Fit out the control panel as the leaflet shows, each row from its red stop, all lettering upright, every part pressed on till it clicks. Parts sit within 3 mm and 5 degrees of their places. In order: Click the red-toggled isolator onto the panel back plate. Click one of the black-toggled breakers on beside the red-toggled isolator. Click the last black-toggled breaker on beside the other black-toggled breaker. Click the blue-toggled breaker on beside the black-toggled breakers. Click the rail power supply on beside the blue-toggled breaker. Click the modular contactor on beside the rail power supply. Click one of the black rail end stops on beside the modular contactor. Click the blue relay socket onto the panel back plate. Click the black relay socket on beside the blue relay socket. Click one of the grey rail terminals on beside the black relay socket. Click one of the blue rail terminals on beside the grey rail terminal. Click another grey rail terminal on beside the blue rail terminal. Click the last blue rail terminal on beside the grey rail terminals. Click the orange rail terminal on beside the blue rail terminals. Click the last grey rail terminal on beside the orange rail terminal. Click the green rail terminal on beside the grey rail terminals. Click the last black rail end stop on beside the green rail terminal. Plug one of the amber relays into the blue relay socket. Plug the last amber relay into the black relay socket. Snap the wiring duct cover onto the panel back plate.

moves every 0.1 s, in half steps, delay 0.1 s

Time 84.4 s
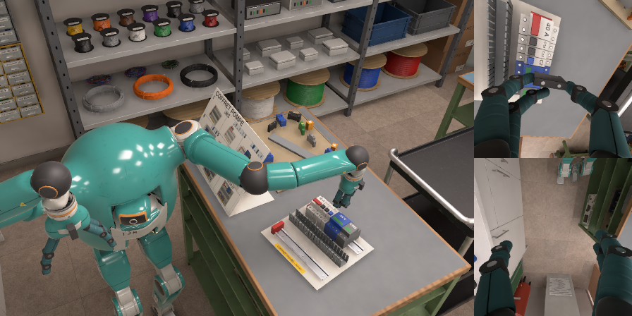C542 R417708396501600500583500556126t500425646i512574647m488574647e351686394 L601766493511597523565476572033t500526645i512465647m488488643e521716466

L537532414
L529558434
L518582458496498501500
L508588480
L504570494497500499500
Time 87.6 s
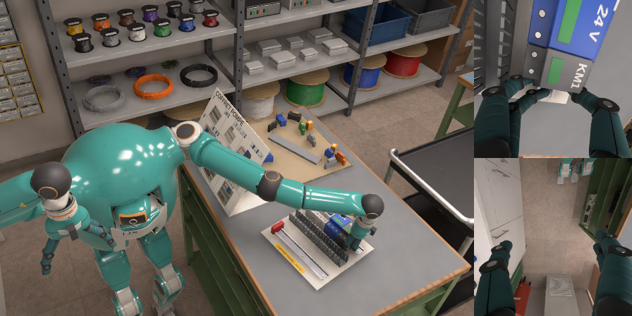C542 R417708396501600500583500556126t500425646i512574647m488574647e351686394 L608795474505597522565480574033t500527645i512466646m488488643e532735476

L501490504
hold
hold
hold
L501492504
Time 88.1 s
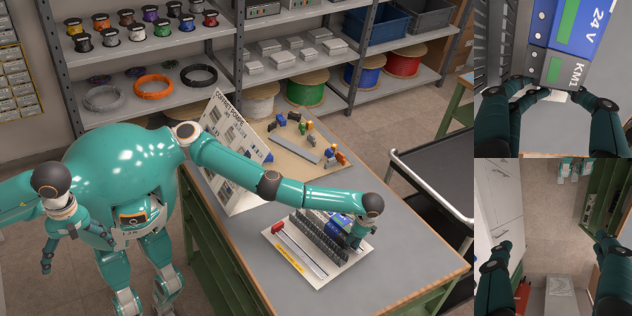C542 R417708396501600500583500556126t500425646i512574647m488574647e351686394 L608794474505598521564480574032t500526644i512466647m488488643e531734476

L501486504
L503482501
L503482497
L503484497
L501492497
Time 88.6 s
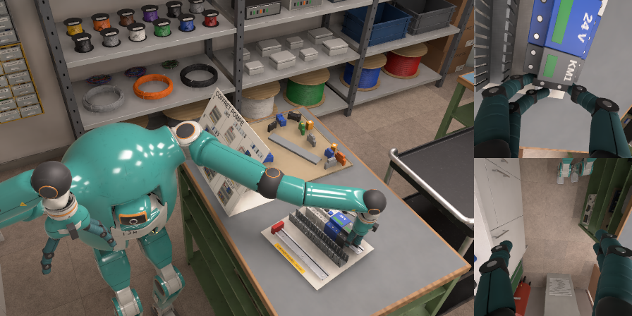C542 R417708396501600500583500556126t500425646i512574647m488574647e351686394 L609790474506597522564480574032t500526645i512466647m488488643e532732477

hold
hold
hold
L500504500497500505500
L499508503495500510500
L500514506495500510500
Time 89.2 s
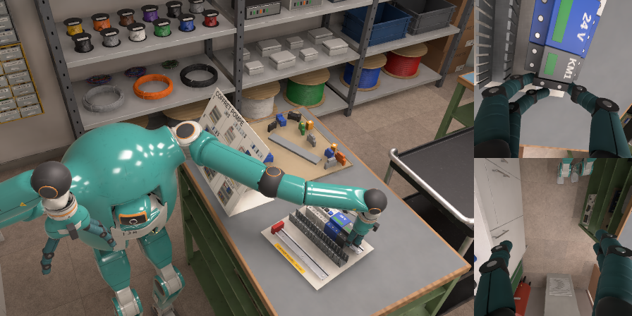C542 R417708396501600500583500556126t500425646i512574647m488574647e351686394 L609790473504598521564481574032t500526645i512466647m488488643e533732479

L499516504495502510500
L499516503
L499514503
L498516501
L499516503
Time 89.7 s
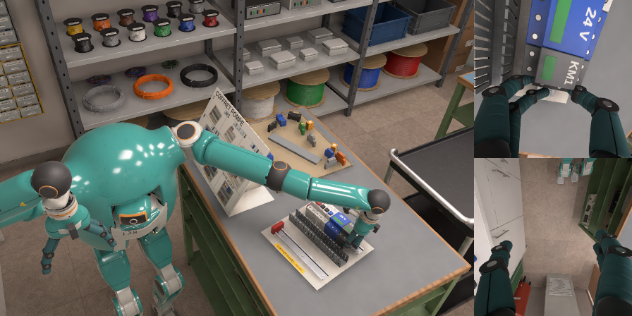C542 R417708396501600500583500556126t500425646i512574647m488574647e351686394 L608794474498598518566488574032t500526644i512466647m488488643e538734486

L499518503
L499518503
L499520503
hold
Lt500482494i500522495
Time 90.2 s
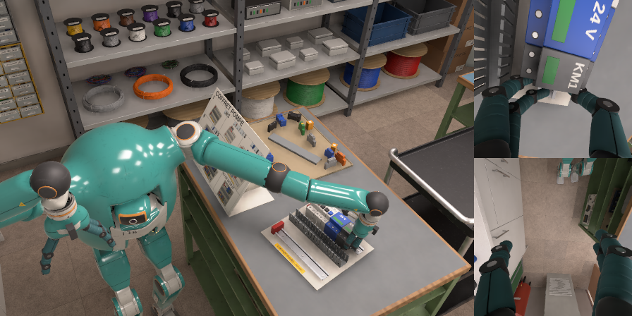C542 R417708396501600500583500556126t500425646i512574647m488574647e351686394 L608796474499598518566487574033t500527644i512466646m488488643e538735486

hold
hold
L499506503
L499498503
L499494503
L501490502
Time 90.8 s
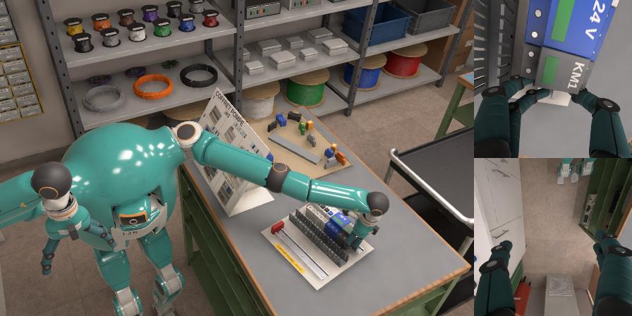C542 R417708396500600500583500556126t500425646i512574647m488574647e351686394 L608796474498598518566488574033t500527644i512467646m488488643e538735485

hold
hold
L498492501
hold
hold
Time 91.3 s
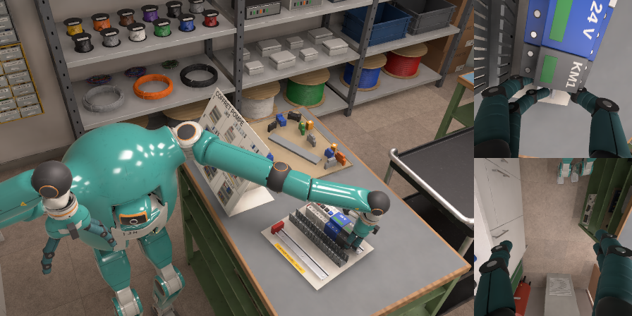C542 R417708396501600499583500556126t500425646i512574647m488574647e351686394 L608795474498598517566489574032t500526644i512466647m488488643e538735486

L498494501t500487496i500518497
Lt500495499i500506499
Lt500501500i500499500m500499500
L498492501t500502500i500498500m500498500
L499484503t500503499i500497500m500496500
L497468505t500503500i500496500m500495501
L496438518t500512500i500490500m500479503
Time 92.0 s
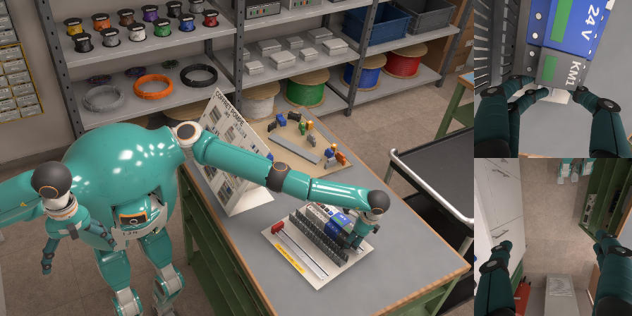C542 R417708396501600500583500556126t500425646i512574647m488574647e351686394 L608794474498598517566488574037t500529645i512464647m488486643e538734486

L493414536t500514501i500493500m500478503
L486420572t500516501i500498500m500481502e472444465
L479442591t500506500i500504499e469452464
L478464604t500499500i500505500m500495500e477464474
L478480619i500503500
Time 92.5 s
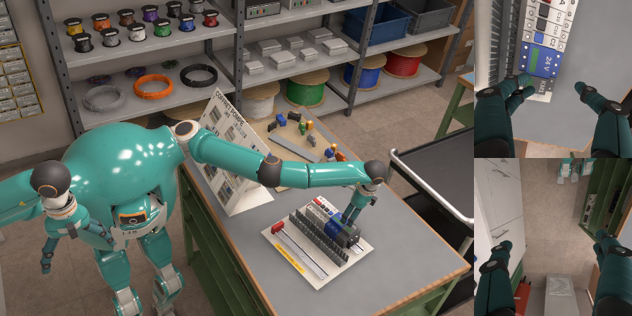C542 R417708396501600500583500556126t500425646i512574647m488574647e351686394 L605776490498599517566488574066t500543645i512458647m488463646e532722478

L476486630
L474490637
L474492633
L477494621
L479494604
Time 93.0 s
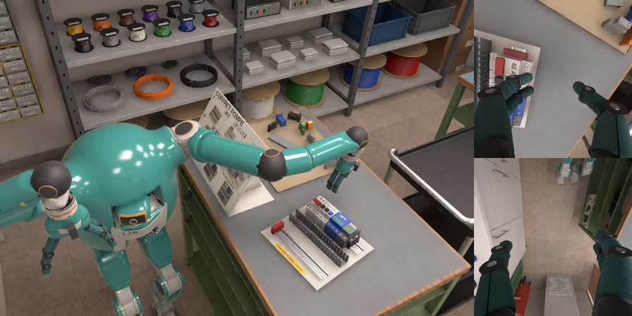C542 R417708396501600500583500556126t500425646i512574647m488574647e351686394 L597772525498598517566489574063t500541646i512460647m488461646e532716479

L483496582
L488496554
L495498531
L499500515
L499500504
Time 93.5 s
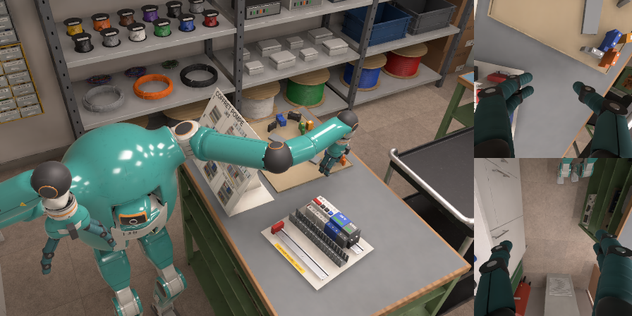C542 R417708396501600500583500556126t500425646i512574647m488574647e351686394 L594771541497598518566488574063t500541646i512460647m488461646e536714485

hold
hold
hold
B496501505
B485503519
B472504536
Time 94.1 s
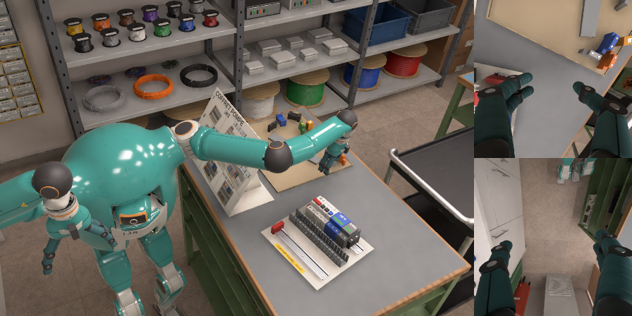C542 R418708396501600500582500557126t500425646i512574647m488574647e352686394 L593771544497598518565488575063t500541646i512460647m488461646e536714487

B465505545
B467505541
B480504525
hold
hold
